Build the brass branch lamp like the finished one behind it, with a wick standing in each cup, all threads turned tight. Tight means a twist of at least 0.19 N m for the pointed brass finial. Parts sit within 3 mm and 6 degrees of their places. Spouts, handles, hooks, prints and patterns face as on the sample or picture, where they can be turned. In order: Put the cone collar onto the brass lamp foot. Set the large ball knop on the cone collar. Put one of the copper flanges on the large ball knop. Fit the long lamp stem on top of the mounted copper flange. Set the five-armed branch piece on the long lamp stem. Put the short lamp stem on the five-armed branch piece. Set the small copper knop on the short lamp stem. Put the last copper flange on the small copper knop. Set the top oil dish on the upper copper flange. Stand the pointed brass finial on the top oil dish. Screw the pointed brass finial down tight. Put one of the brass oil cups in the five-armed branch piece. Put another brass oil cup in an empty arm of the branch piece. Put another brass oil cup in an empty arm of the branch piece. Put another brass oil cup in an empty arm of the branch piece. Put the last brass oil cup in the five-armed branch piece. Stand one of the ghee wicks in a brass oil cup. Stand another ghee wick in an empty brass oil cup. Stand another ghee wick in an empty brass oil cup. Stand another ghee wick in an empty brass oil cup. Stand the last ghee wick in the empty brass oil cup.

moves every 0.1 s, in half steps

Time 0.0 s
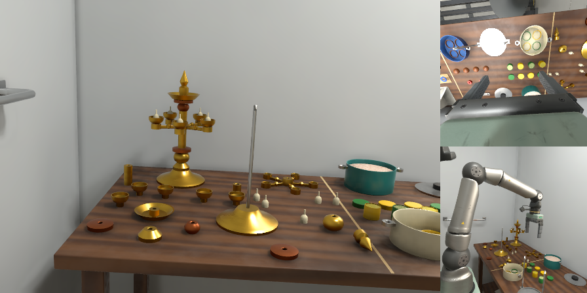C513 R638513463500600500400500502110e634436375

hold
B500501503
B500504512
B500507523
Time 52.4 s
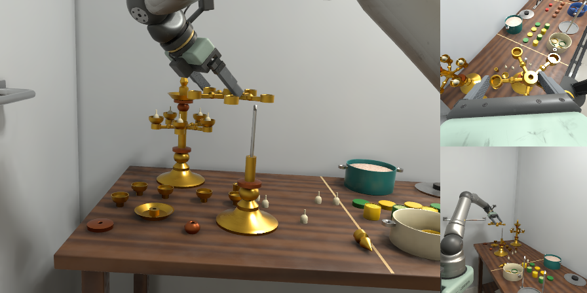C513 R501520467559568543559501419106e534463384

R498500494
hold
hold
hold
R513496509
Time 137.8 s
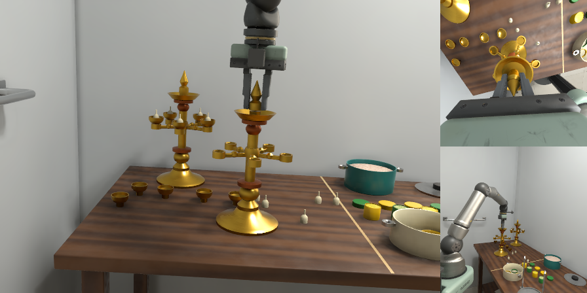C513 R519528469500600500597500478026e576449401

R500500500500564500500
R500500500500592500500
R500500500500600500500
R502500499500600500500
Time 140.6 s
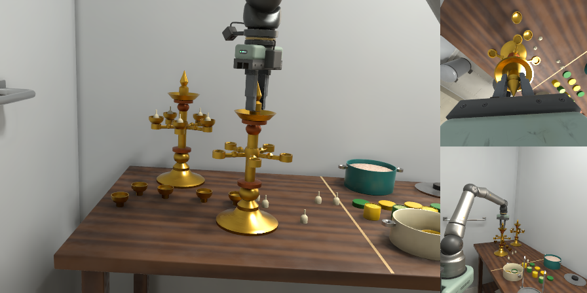C513 R519528469500600500563500577026e553451387

R500500500500536500500
hold
hold
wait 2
R500500500500500500510
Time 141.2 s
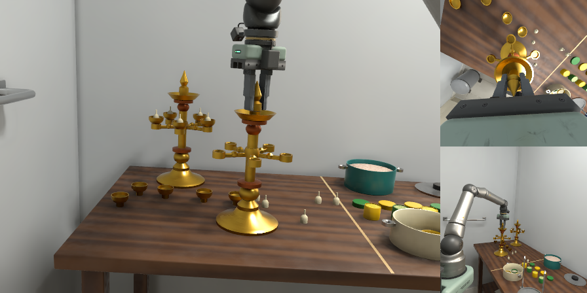C513 R519528469500600500581500559026e552451386

hold
hold
hold
R500500500500476500500
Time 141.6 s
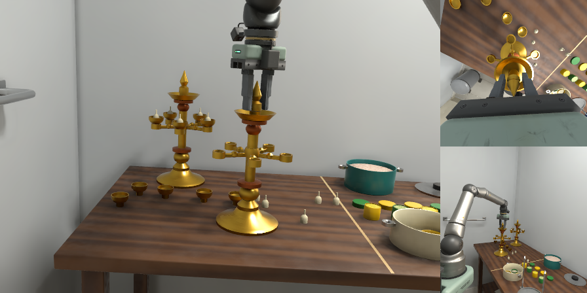C513 R519528469500600500581500558036e552451386

R500500500500432500500
R500500500500404500500
R500500500500396500500
R500500500500394500500
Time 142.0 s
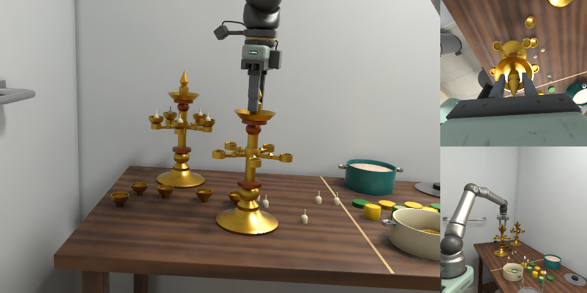C513 R519528469500600500520500598036e556450388

R500500500500394500500
R500500500500394500500
R500500500500394500500
R500500500500394500500
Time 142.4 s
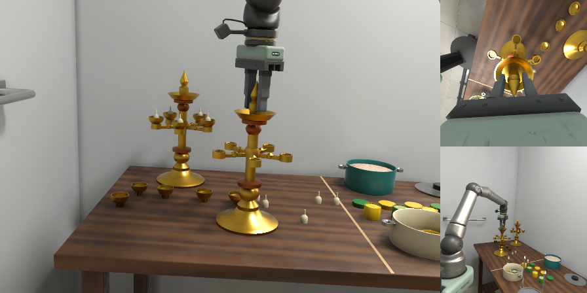C513 R519528469500600500442500582036e560449390

R500500500500396500500
R500500500499396498500
R500500500499394498500
R500500500500394500500
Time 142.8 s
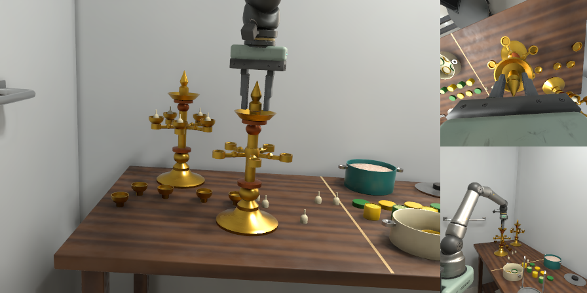C513 R519528469500600500401500515036e563448393

R500500500498394501500
R500500500500394500500
R500500500500394500500
R502498499500396500500
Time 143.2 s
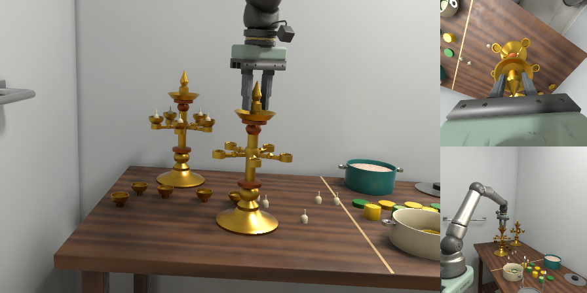C513 R519528468500600500421500438036e567448395

R500500500500396500500
R500500500500394500500
R500500500500394500500
R500500500500394500500
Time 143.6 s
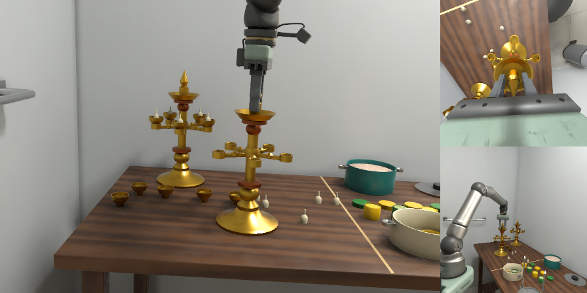C513 R519528469500600500490500400036e570448397

R500500500500394500500
R500500500500396500500
R500500500500396500500
R500500500500394500500
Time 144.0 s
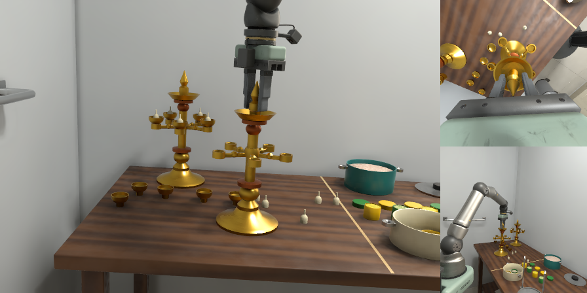C513 R519528468500600500557500418036e573448399

R500500500500394500500
R500502500500410500500
R500502500500436500500
R500500500500462500500
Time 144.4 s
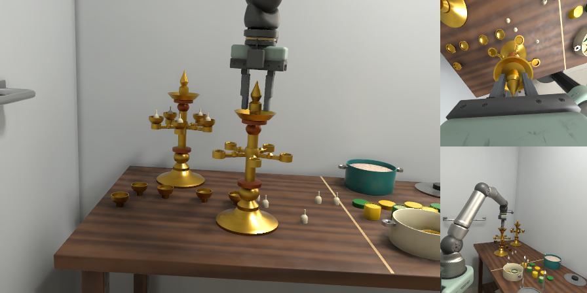C513 R519528469500600500596500471036e576449401

hold
R501500502500498500500
hold
R500500500500500500481
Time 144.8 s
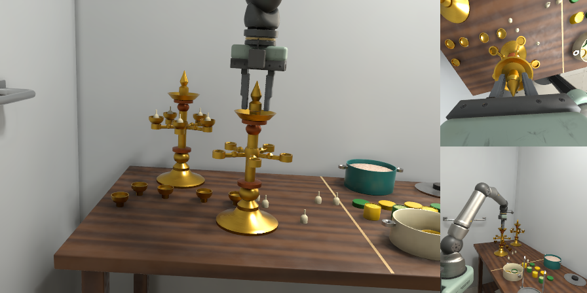C513 R519528469500600500597500478036e576449401

hold
hold
hold
R500500500500524500500
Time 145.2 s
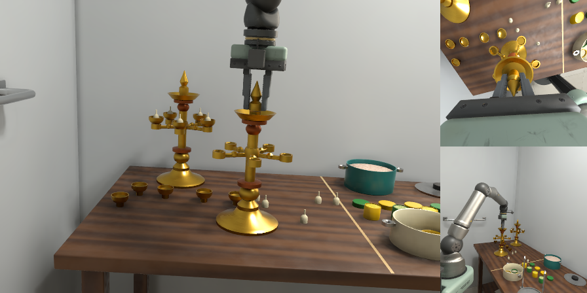C513 R519528469500600500597500475026e576449401

R500500500500564500500
R500500500500592500500
R500500500500600500500
R500500500500600500500
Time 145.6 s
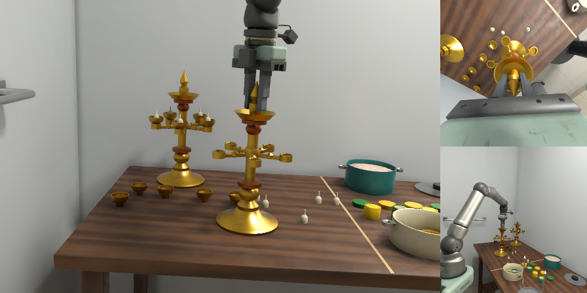C513 R519528469500600500560500420026e573449399

R500500500500602500500
R500500500500602500500
R500500500500600500500
R500500500500602500500
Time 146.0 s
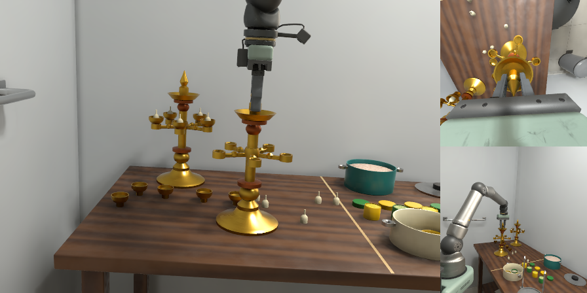C513 R519528469500600500486500401026e570448397

R500500500500602500500
R500500500500600500500
R500500500500600500500
R500500500500602500500
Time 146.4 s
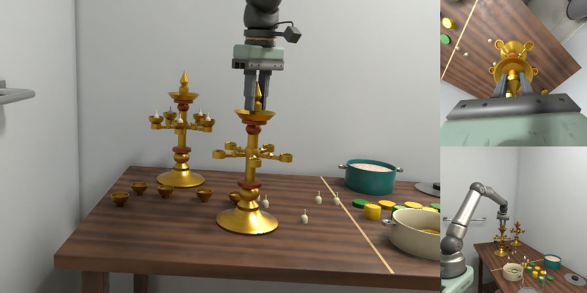C513 R519528469500600500421500439026e567448395

R500500500500602500500
R500500500500602500500
R500500500500600500500
R500500500500600500500
